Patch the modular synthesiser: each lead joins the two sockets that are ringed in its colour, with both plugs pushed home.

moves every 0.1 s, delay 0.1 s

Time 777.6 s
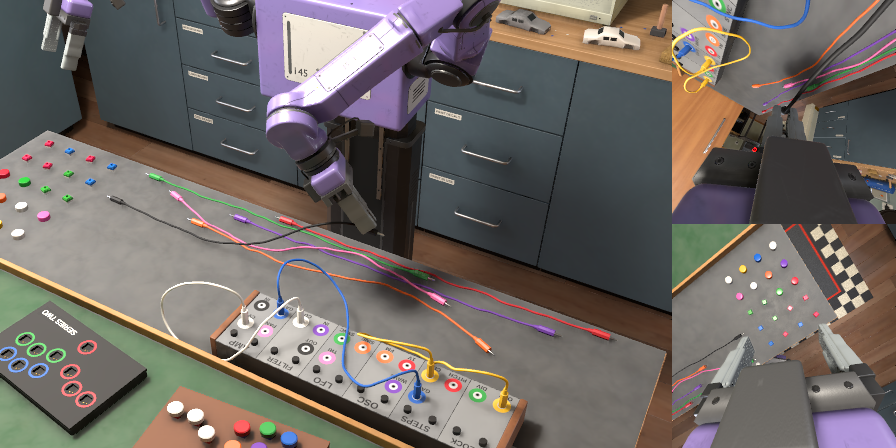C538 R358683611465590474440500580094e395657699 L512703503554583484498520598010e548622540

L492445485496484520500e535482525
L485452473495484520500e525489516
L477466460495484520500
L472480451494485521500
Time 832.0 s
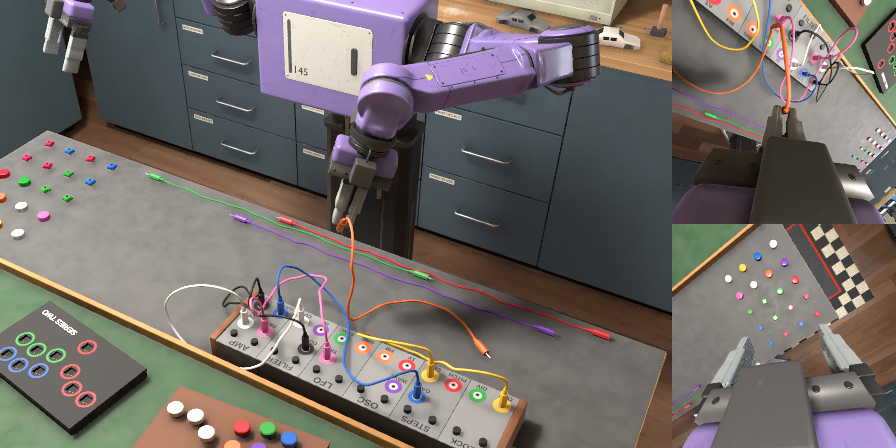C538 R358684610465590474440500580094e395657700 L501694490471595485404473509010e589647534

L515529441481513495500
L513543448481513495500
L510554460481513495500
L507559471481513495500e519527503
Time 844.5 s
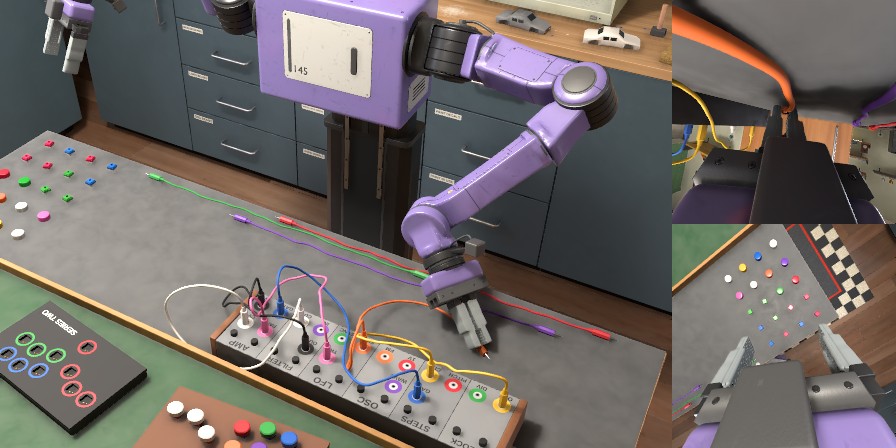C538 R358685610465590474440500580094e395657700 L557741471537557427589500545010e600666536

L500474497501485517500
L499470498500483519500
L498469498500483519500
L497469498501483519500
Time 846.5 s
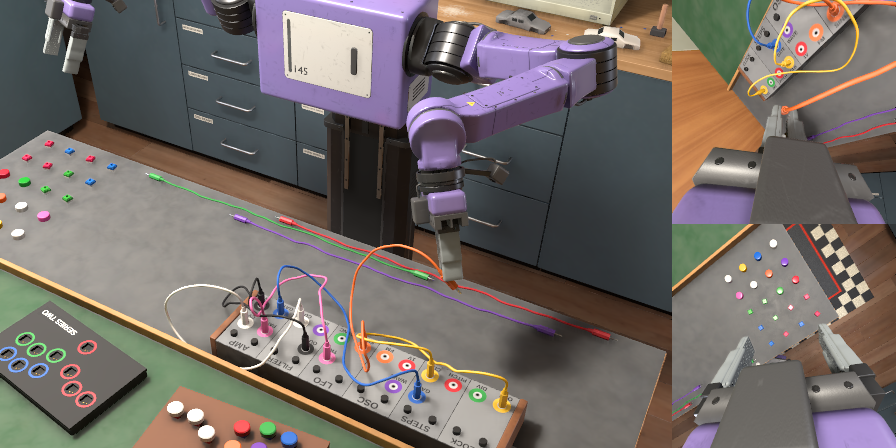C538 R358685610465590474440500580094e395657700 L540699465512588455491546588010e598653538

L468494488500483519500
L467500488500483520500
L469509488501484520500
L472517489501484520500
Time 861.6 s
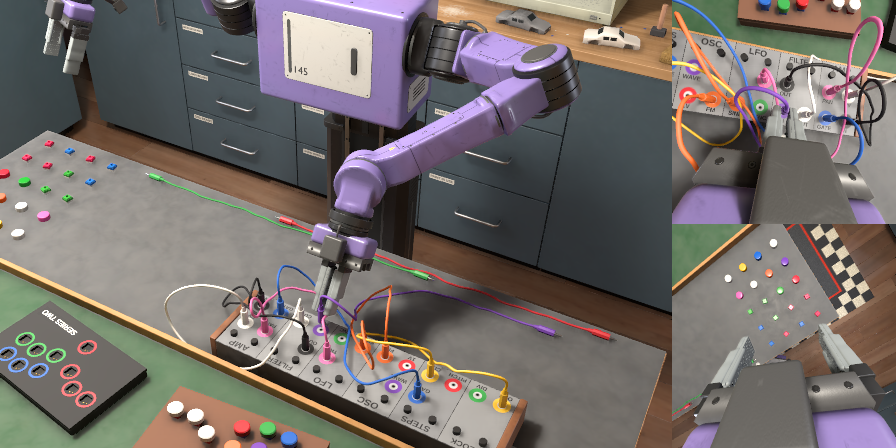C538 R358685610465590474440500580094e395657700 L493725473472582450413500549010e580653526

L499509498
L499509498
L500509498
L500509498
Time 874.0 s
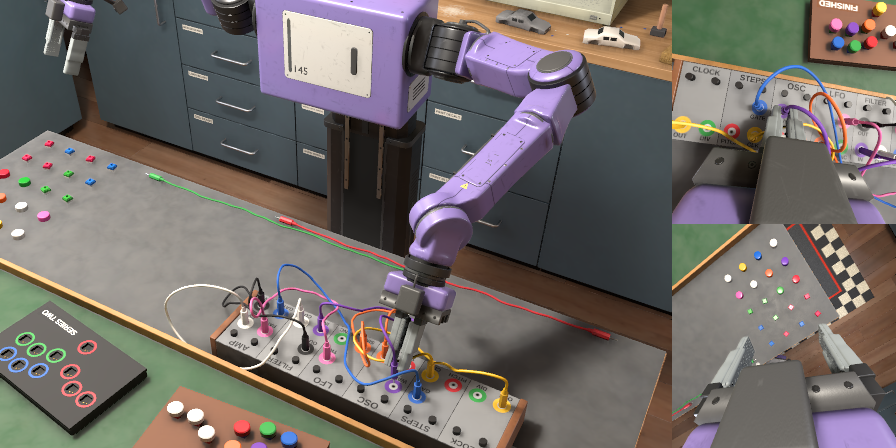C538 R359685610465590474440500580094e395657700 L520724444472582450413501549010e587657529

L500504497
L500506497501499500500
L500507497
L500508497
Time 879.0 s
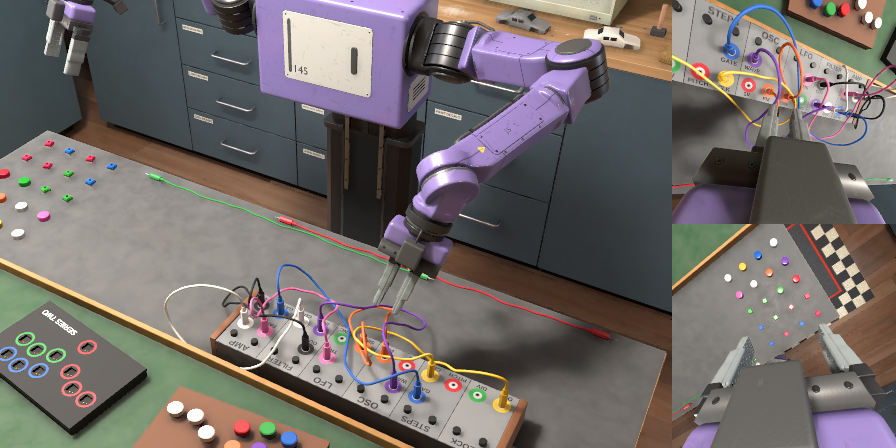C538 R359686610465590474440500580094e395657700 L516713467462590478412472538020e593654534

L465487556522497508500
L462490556522496508500
L460492555521496508500e507498506
L459495554521495508500e506501504
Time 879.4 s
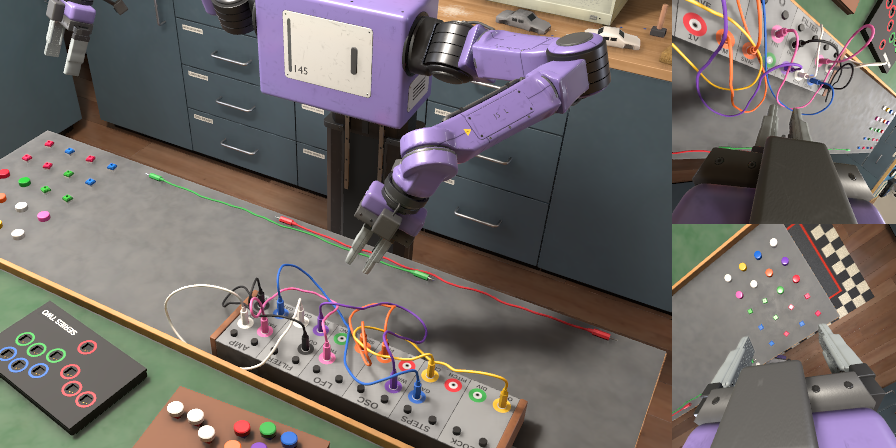C538 R359686610465590474440500580094e395657700 L505708485454589498414456526020e594651535

L458496553521495509500
L457498553521494509500
L456499552520494509500
L455500551520493509500
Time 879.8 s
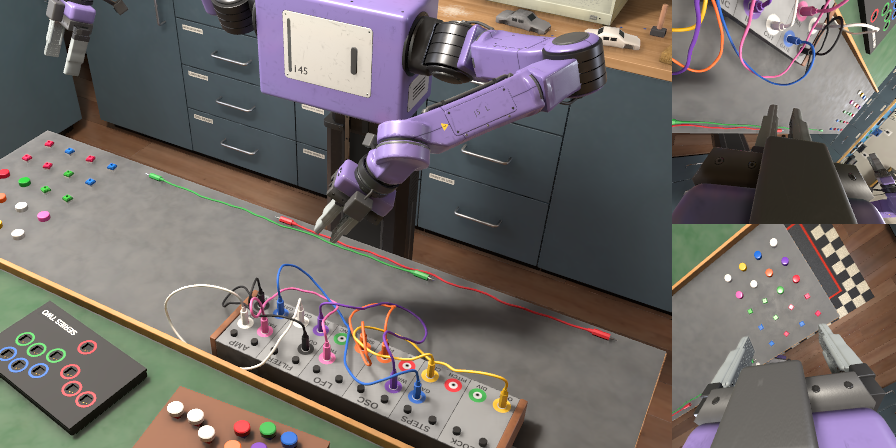C538 R359686610465590474440500580094e395657700 L492706503446583514418444510020e592650534

L454501551520492509500
L454502550520491509500
L454503550519491509500e494501496
L454504549519490509500e492501495
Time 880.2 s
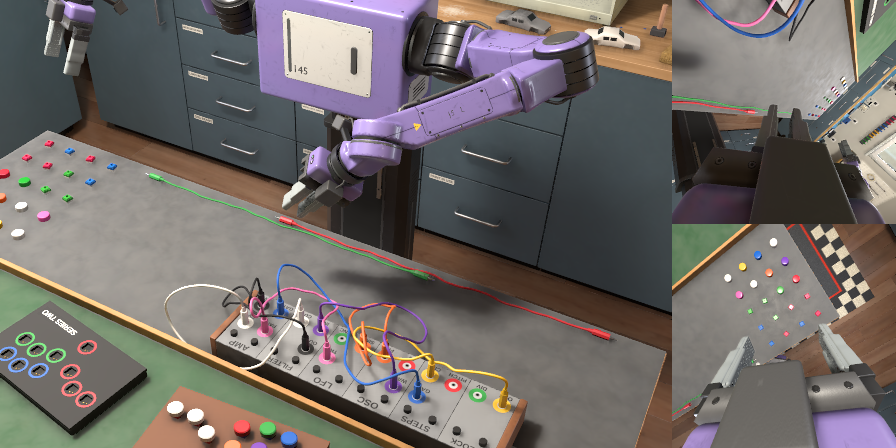C538 R359686610465590474440500580094e395657700 L477706519436573525423436490020e588649532

L454505549519489508500e487500494
L453505549519488507500e482496493
L453506549519487505500e476491493
L453507548518487504500
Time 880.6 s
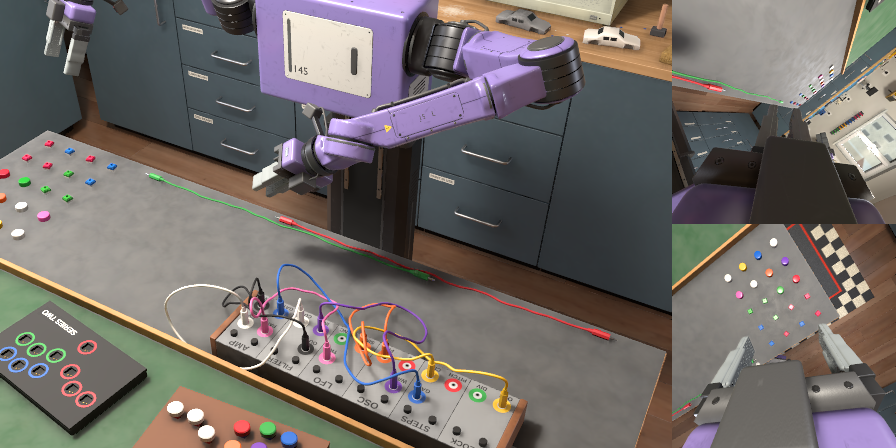C538 R359686610465590474440500580094e395657700 L463707535427562531431434469020e581650528

L453508548518486502500
L453509548518486501500
L453511548518486499500
L454513548518486497500
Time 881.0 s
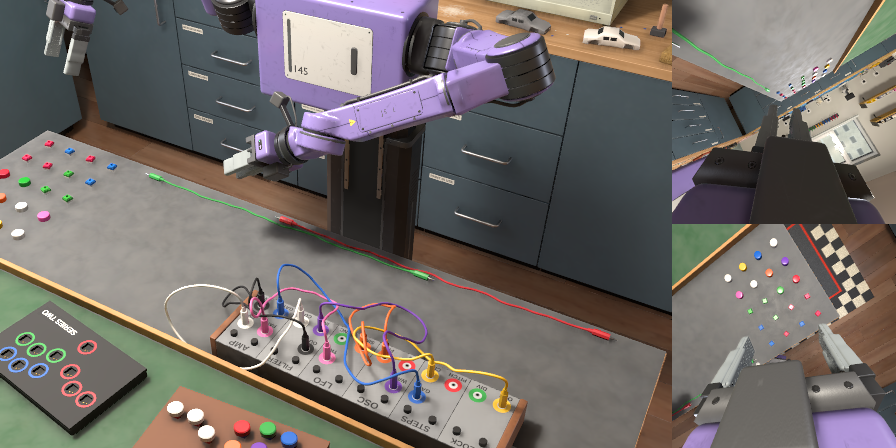C538 R359686610465590474440500580094e395657700 L448708551422554531439441447020e568647525

L454515547517486495500
L454517546517487493500
L455520546517488492500
L455523545518489491500
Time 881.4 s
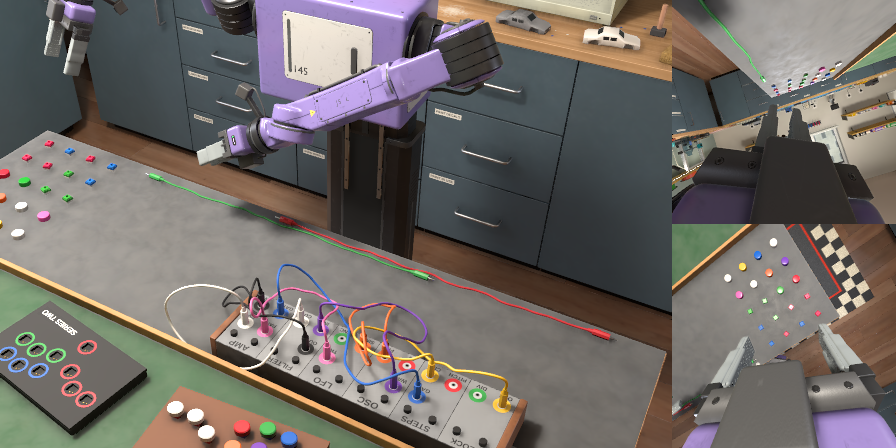C538 R359686610465590474440500580094e395657700 L433713566420553529445457429020e547642525

L456528544518491490500
L458533542518492489500
L463537536518494488500
L469539529519495488500
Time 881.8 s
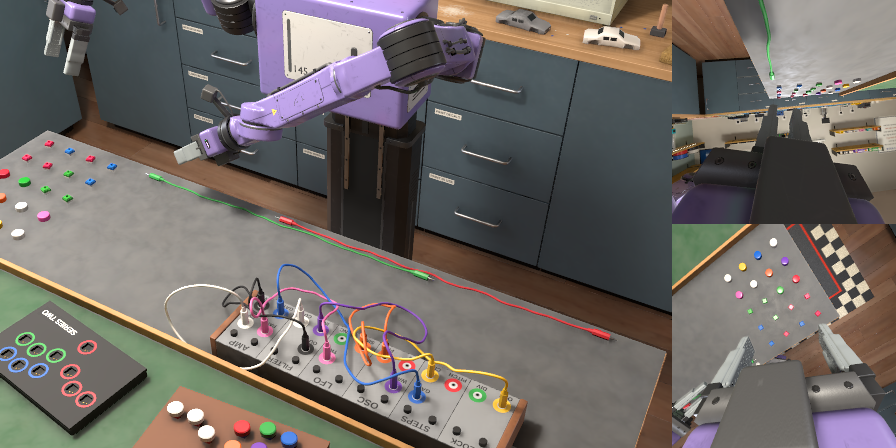C538 R359686610465590474440500580094e395657700 L420721580423556532449478417020e526644530

L477537520517496490500
L485532512512497493500
L492523505507499496500
L496514502
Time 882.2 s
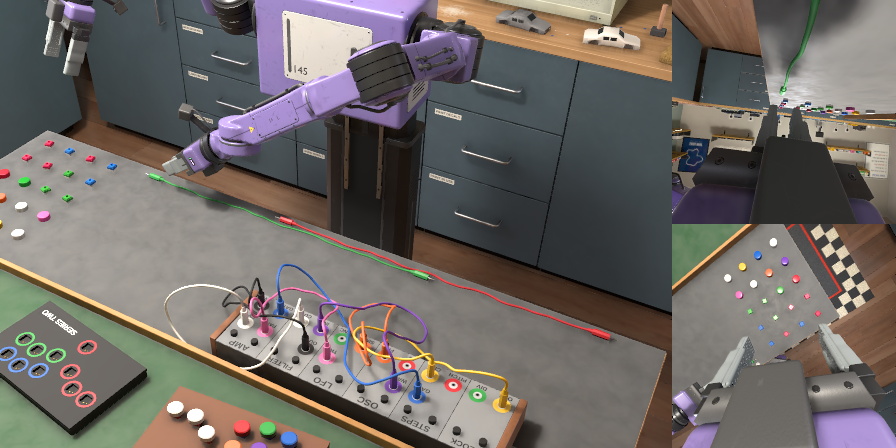C538 R359686610465590474440500580094e395657700 L413732586428558539451498413020e514654532

hold
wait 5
L499501500
hold
hold
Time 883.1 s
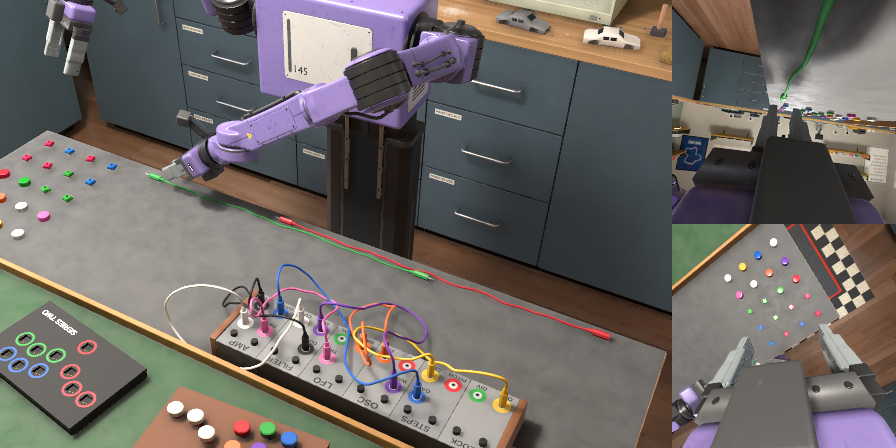C538 R359686610465590474440500580094e395657700 L412734587429558540451500413020e513657532

L498501499
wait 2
L499501499
L492503504
L479507511501500500500
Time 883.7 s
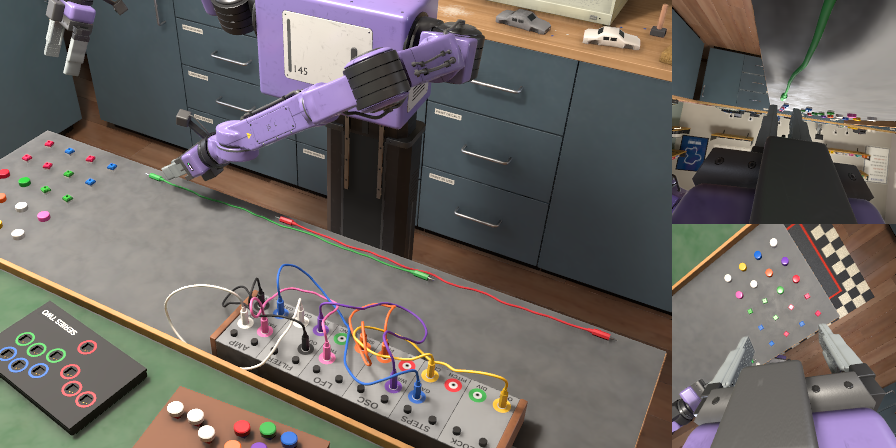C538 R359686610465590474440500580094e395657700 L412734587429558540451500413020e512657532

L470511516501501500500
L469515517
L477517512
L486517507
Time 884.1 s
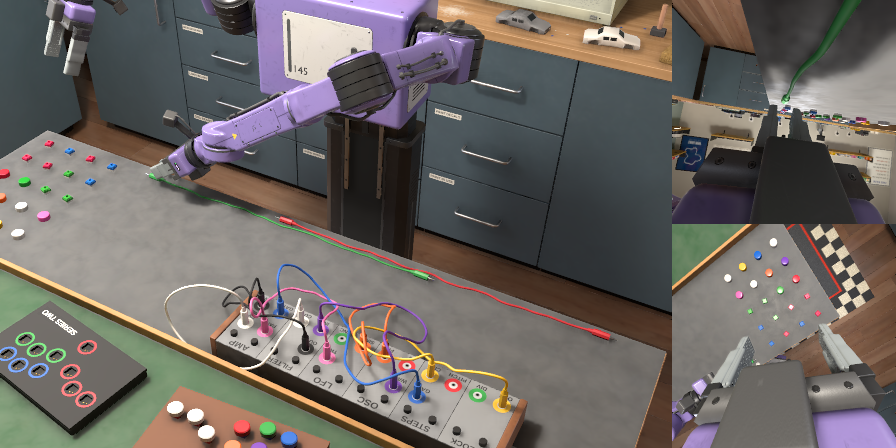C538 R358686610465590474440500580094e395657700 L404737592429558541450500413020e506660537

L494514502
hold
L499505499
hold
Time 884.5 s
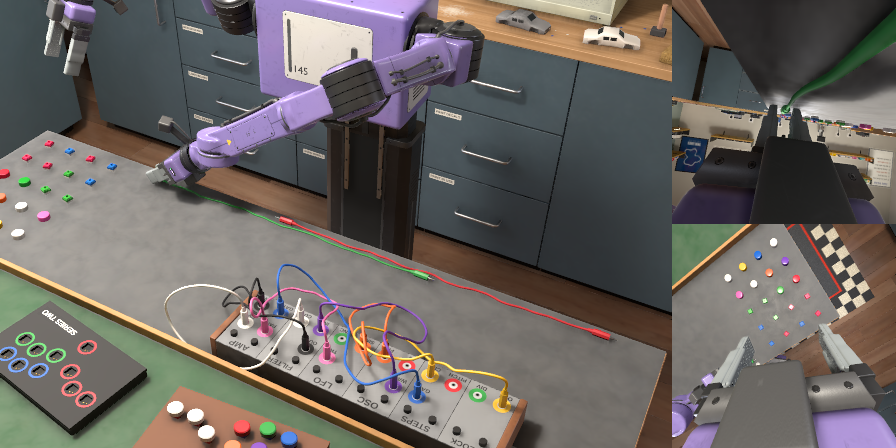C538 R359686610465590474440500580094e395657700 L402741593429557541450500413020e503665539

L499502499500500500480
hold
hold
hold
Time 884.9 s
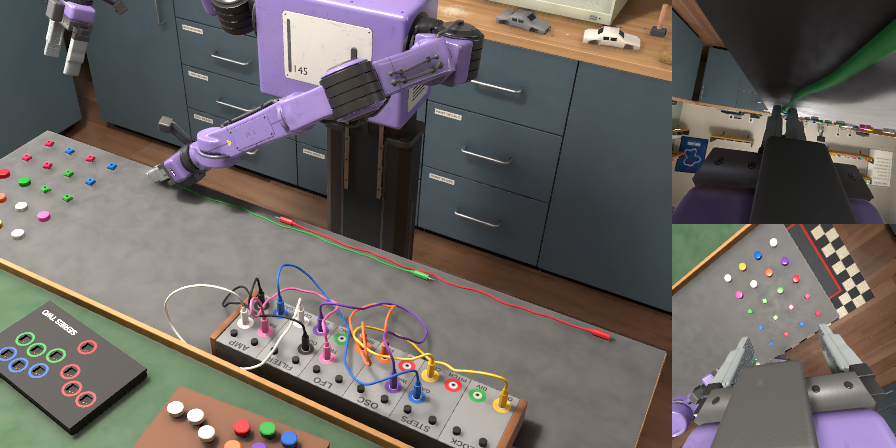C538 R359686610465590474440500580094e395657700 L402741593429557541450500413010e503665539

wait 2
L498492498495502498500
L499482496490504497500
L501469489485506495500
L503461481483507495500
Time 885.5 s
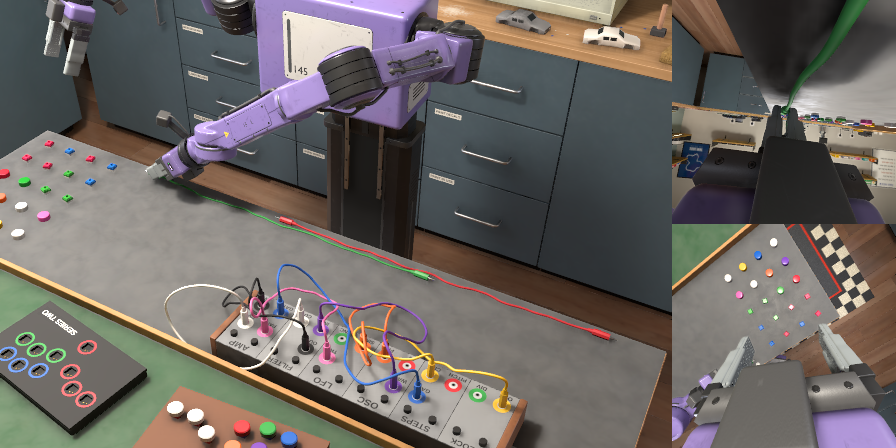C538 R359686610465590474440500580094e395657700 L402738592431561539448496415010e502660541

L506457467482508495500e510428532
L508458456482508495500e517438525
L510463447482508495500e521449518
L511468441483508495500
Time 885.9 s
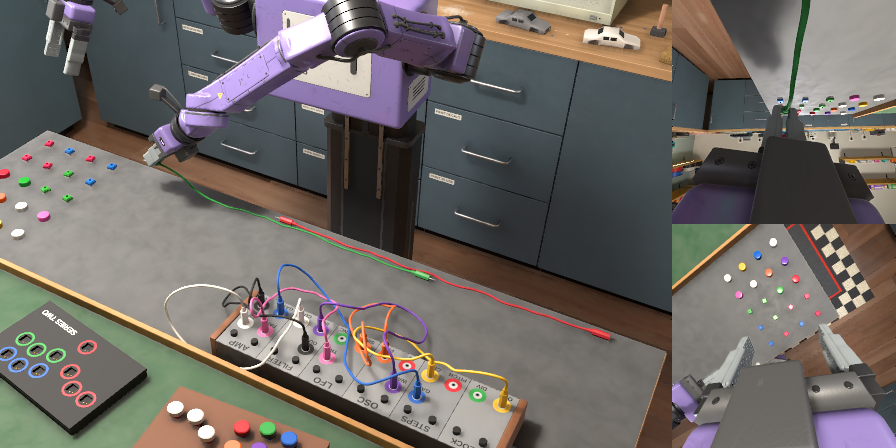C538 R359686610465590474440500580094e395657700 L404724583438572531440483422010e503640549

L516473439483508495500
L520475440482508496500
L528477442482508496500
L534478445482508496500
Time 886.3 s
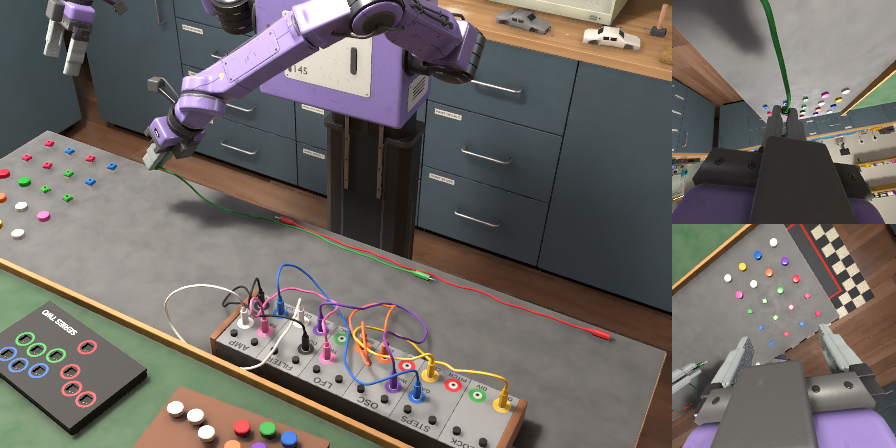C538 R359686610465590474440500580094e395657700 L410715564444580522433471432010e510631550

L541480448483509496500
L545482451483509496500
L549484455483510496500
L552485458483510496500e548469509
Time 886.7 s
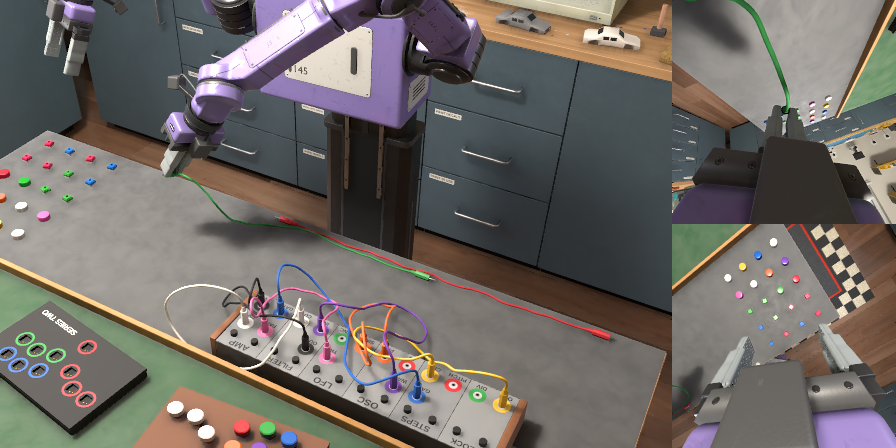C538 R359686610465590474440500580094e395657700 L423708547448585511426462445010e520623550

L555486461484510496500
L557486463484510496500
L559487464484511496500
L560488465484511495500
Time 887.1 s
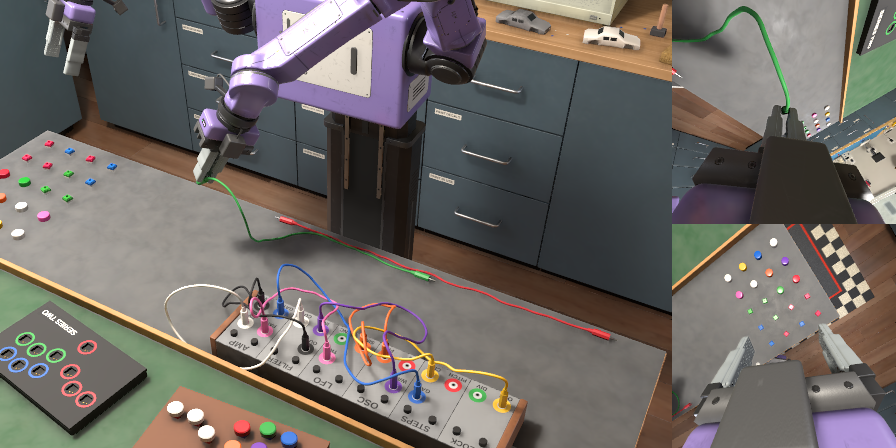C538 R359686610465590474440500580094e395657700 L441703535452588500419456461010e533616550

L559489465484511495500
L558489464484511495500e556486516
L557490462485512495500e556491514
L556491459485512494500e556495513
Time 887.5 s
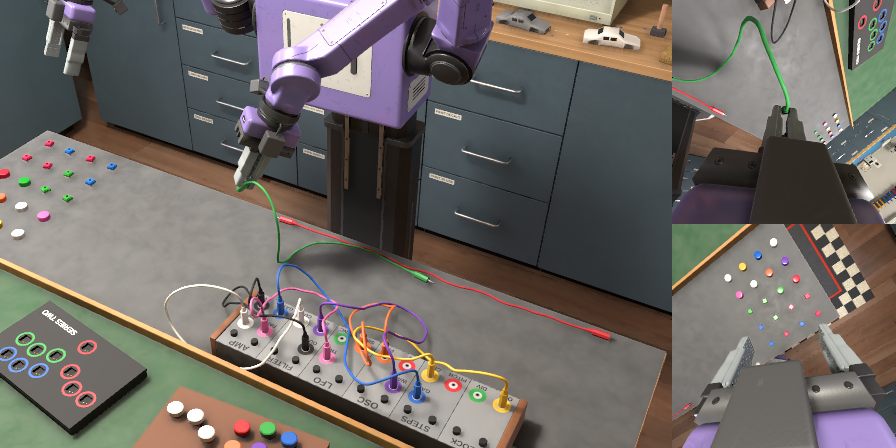C538 R359686610465590474440500580094e395657700 L460699524456589490413455480010e549611552

L555492456485512494500
L552493453485512494500
L548494449486512494500
L544495445486512493500
